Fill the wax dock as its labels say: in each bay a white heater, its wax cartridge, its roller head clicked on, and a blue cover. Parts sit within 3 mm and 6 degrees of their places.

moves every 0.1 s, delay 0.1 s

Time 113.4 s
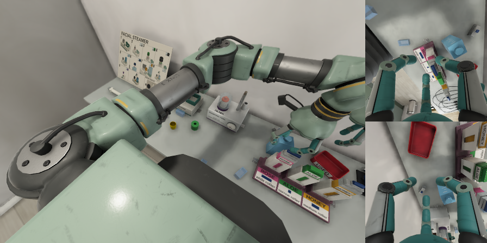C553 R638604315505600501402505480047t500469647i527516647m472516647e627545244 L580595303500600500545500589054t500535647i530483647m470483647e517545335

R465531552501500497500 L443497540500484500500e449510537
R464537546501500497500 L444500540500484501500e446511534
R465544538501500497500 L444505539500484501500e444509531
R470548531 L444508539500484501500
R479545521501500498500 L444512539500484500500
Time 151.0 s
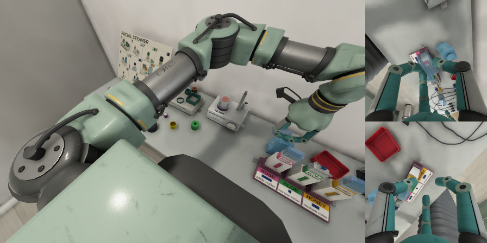C553 R639599254500600501445500417044t500470647i526515647m474515647e635545183 L586592308504600506551493585018t500524646i507488641m494488641e519532332

L509491510
hold
hold
hold
hold
B498493500
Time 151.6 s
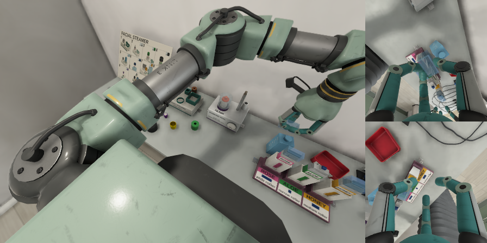C553 R639599254500600501445500417044t500470647i526515647m474515647e635545183 L590590311505600507557492582018t500524646i507488641m494488641e520531331

B494482500
L500499497500501500500 B489468501
B486458500
B484451500
B483449500
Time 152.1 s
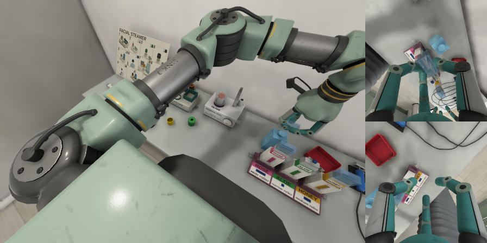C553 R639598253500600500444500417044t500470647i526515647m474515647e637545178 L591590310505600506558492581018t500524646i507488641m494488641e524531327

B483451501
B486457501
B489467500
Li491514493m510515491 B493479500
B497491500
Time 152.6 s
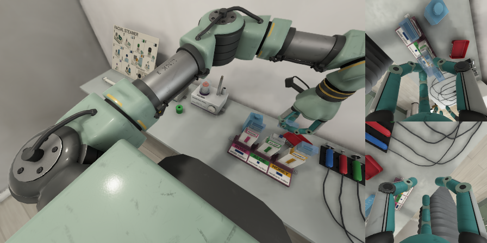C553 R638599255500600501445501417044t500470647i526515647m474515647e634545185 L589590312505600507558492581018t500524646i507488641m494488641e519531333

hold
hold
hold
hold
hold
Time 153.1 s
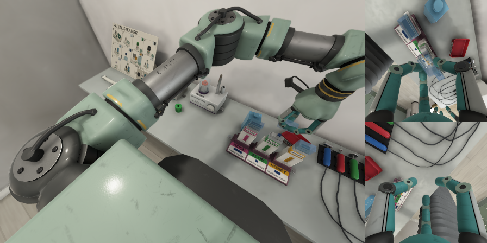C553 R639598254500600500445500417044t500470647i526515647m474515647e635545182 L590590311505600506558492581018t500524646i507488641m494488641e521531330

hold
hold
hold
hold
hold
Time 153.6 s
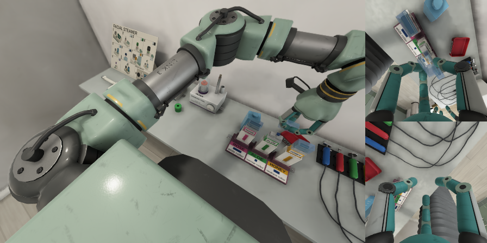C553 R639599254500600500445500417044t500470647i526515647m474515647e635545183 L590590311505600506558492581018t500524646i507488641m494488641e520531331

hold
L499500499
L499505499
L499511499
L499516499t500479491i490514491
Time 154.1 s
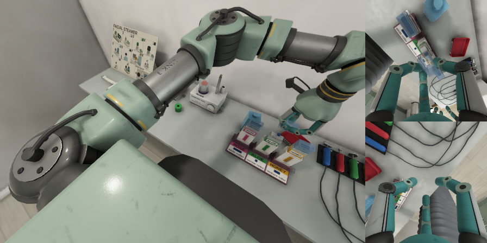C553 R639599254500600501445500417044t500470647i526515647m474515647e635545183 L590592311505600506558492581018t500524646i507488641m494488641e520532331

L499517499500499500500
L498514499
L498509499
hold
hold
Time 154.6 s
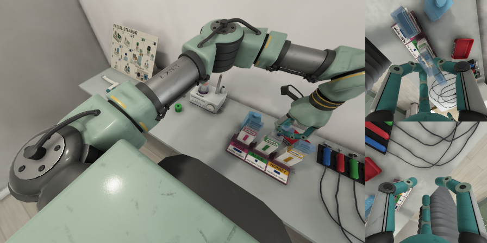C553 R639599254500600500445500417044t500470647i526515647m474515647e635545183 L590597311505600506557492582017t500524646i506489641m494489641e521536331

hold
L498503500
L497507500
L497512500
L497514500
L498514500
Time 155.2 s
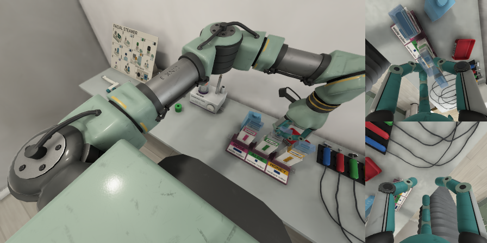C553 R639599254500600501445500417044t500470647i526515647m474515647e635545183 L590601311505600506557492582017t500524646i506489641m494489641e521538332

L499513499
L499513499
L498512499t500478490i491513492m510513492
L498510500
hold
